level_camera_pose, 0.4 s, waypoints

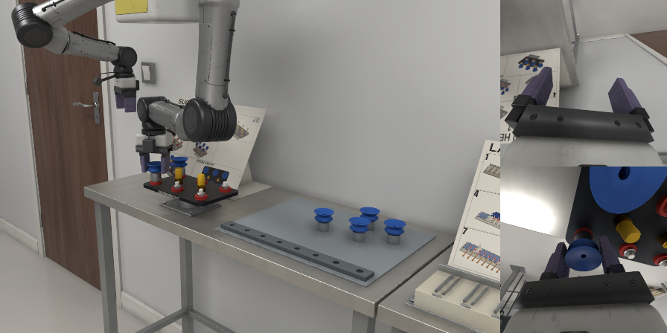R -274 386 1398, 0 100 0, 98 0 -22, 49. L -437 258 1744, 0 100 0, -50 0 86, 94. Base. Camera 489, 0 26 97, 100 -1 0
R432596599500600500598500478049 L391564686500600500450500586094 B500500500

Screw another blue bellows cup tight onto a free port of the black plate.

R432596600500600500536500407040
